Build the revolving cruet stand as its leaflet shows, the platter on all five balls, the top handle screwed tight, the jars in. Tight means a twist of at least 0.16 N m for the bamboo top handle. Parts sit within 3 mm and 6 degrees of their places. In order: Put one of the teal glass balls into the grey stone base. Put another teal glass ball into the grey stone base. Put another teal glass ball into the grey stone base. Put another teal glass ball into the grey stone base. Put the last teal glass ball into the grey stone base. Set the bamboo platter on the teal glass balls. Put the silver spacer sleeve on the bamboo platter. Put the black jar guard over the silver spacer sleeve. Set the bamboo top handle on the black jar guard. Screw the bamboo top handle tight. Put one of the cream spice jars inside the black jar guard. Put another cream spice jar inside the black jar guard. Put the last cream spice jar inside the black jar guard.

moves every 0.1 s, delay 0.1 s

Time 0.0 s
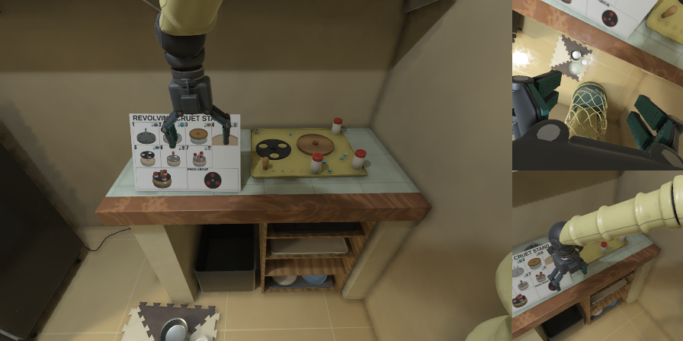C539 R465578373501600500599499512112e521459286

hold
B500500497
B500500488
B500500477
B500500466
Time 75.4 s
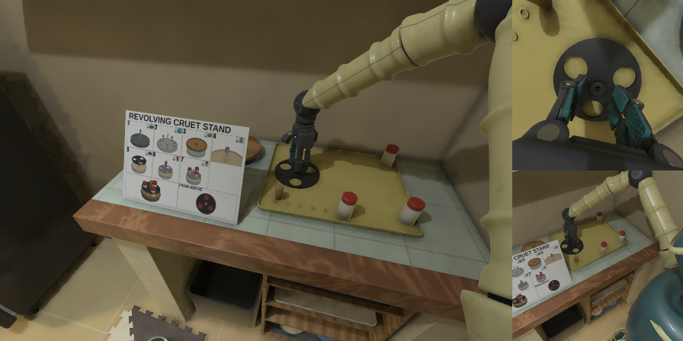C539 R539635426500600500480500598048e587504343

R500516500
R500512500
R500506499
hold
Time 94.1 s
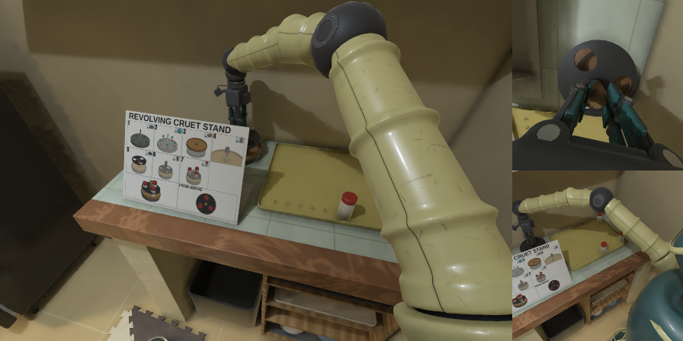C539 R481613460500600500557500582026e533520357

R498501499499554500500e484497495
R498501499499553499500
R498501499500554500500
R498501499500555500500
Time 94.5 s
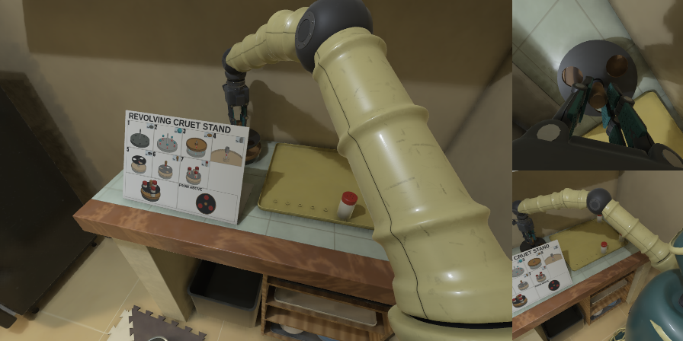C539 R481613460501600499599500513026e525517354

R498501499500554500500
R498501499500553500500e483499495
R498501499499554500500
R498501499499554500500
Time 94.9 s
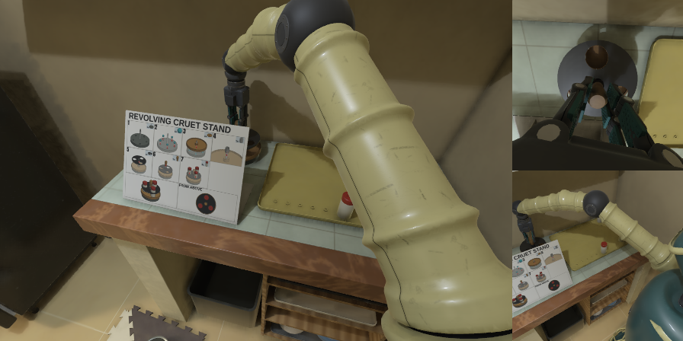C539 R481613460500600500576499435026e517517352

R498502499500553499500
R498501499500544499500
R498501499500533500500
R498501499500519500500
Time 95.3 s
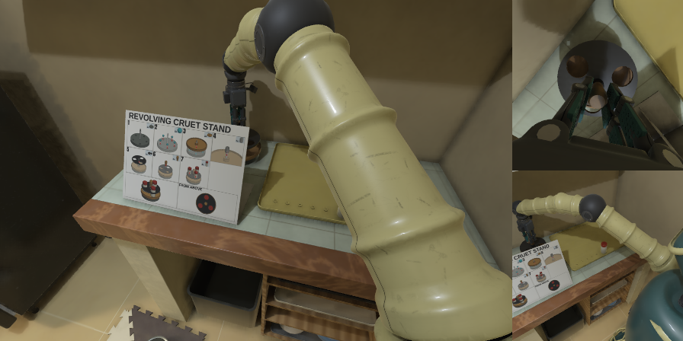C539 R481613460501600500514500401026e510517350

hold
hold
R500500500500500500500
hold
hold
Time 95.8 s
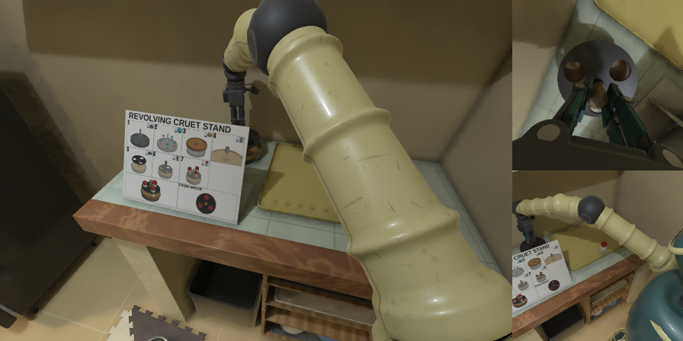C539 R481612460501600500502500400026e509517349

hold
R499500500500498500515
R498501499500488500500
R498501499500476500500
R499500500499462500500
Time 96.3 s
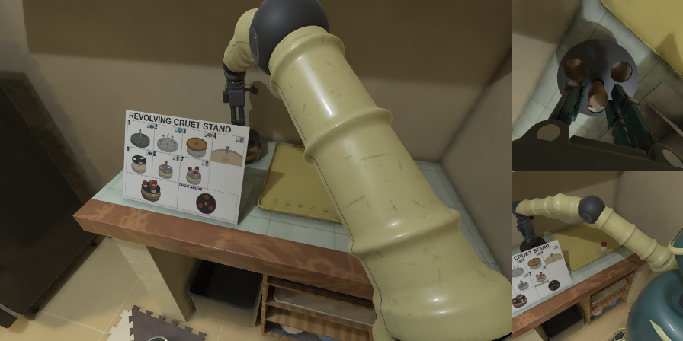C539 R480613460501600500521500402041e511517350

R500500500499451500500
R501500500500447501500
R500499500500446501500
R500499500500446500500
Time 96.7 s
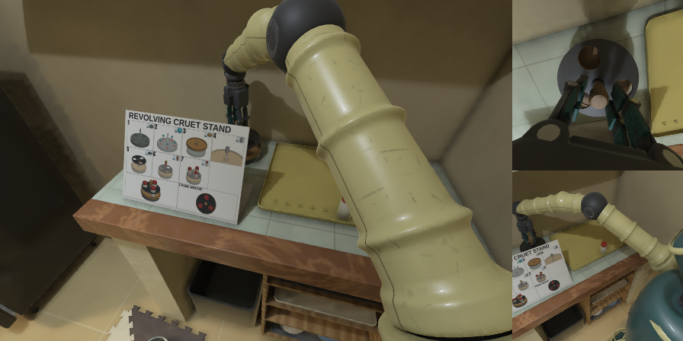C539 R480613460501600499584499446041e519517352

R500500500500446500500
R500500500500446500500
R501499499500446500500
R500499499500447501500e521504507
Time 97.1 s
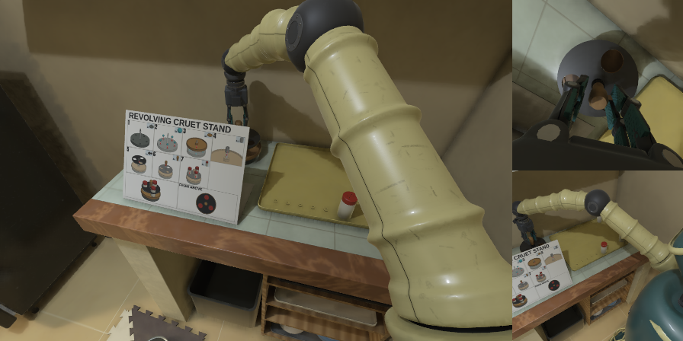C539 R480613460501600499596499527041e526518355

R500500500500447501500
R500501500500446500500
R500500500500447500500
R500499500500446500500
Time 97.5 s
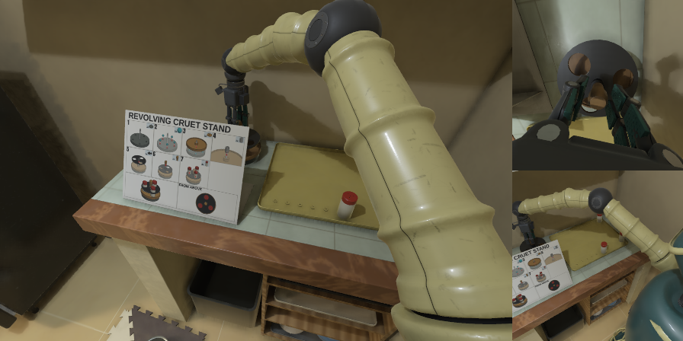C539 R480613460501600499546500589041e534520358

R500499500500446500500
R500500500500446500500e517510507
R500501500500447500500
R501500500500447500500
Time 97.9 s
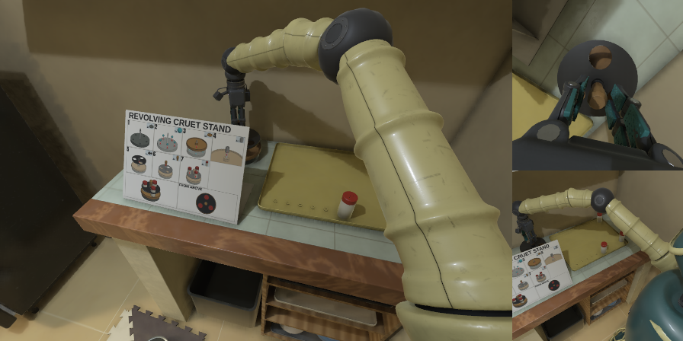C539 R480613460501600500475501597041e539523360

R499499499499446500500
R499500499499446500500
R500501500500448501477
R500500500500458501500
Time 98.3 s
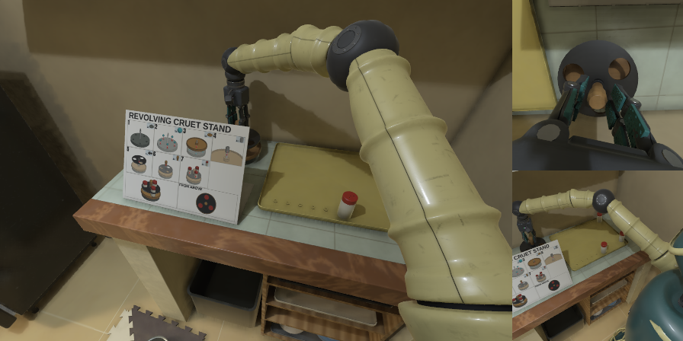C539 R480613460501600499407501537035e546528362

R501499499500472500500
R500499500500495500500e503502501
R500499500500519500500e499499500
R499500499500538500500
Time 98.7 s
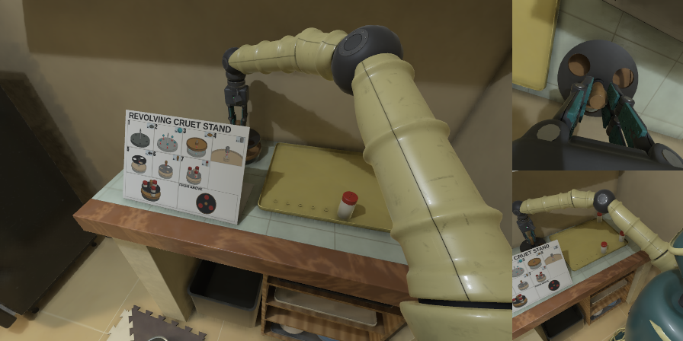C539 R480613460501600499404501528026e547529363

R499500499500549500490
R499500499500553500500
R499500500500554499500
R499500500500554499500e488493495
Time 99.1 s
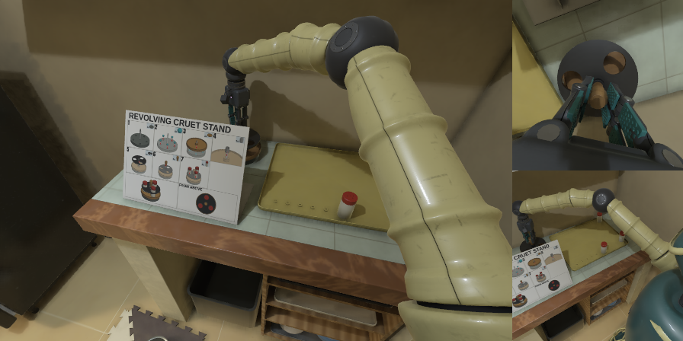C539 R480613460500600499453501588026e541525361

R499500499500553499500
R499500499500554499500
R499500499500554500500
R499500499500554500500
